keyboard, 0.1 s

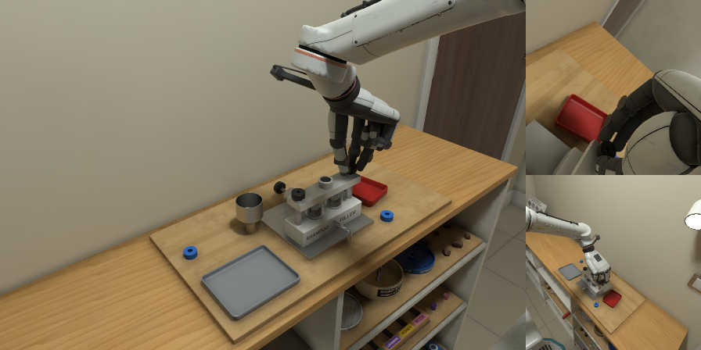R 168 426 737, 0 100 -1, 72 0 69, 17, tips 22 46 177, 34 85 178, 9 84 178, -14 60 80, -31 59 73. Base. Camera 577, -2 52 85, 100 4 0

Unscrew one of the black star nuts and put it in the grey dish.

> q10 x15
